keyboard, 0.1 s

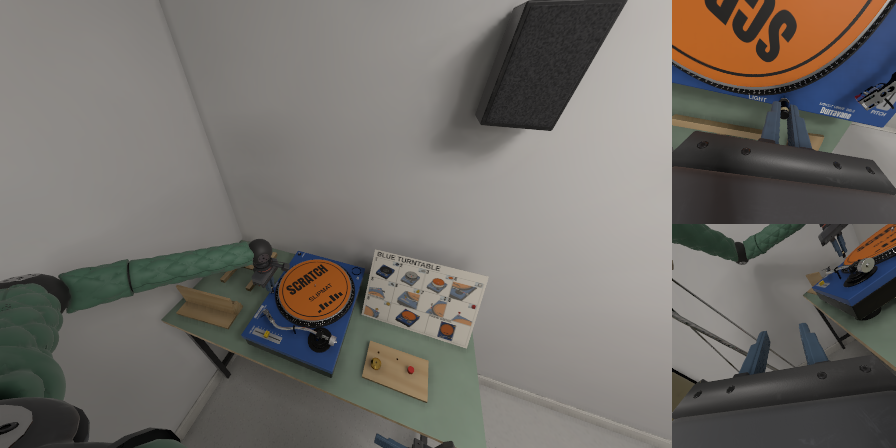R 96 724 71, -92 0 39, 35 43 83, 42. L -269 779 558, 0 100 0, -33 0 -95, 11. Base. Head 9 39. Camera 926, 0 63 78, 100 0 0

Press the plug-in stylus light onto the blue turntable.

L> f3 x11
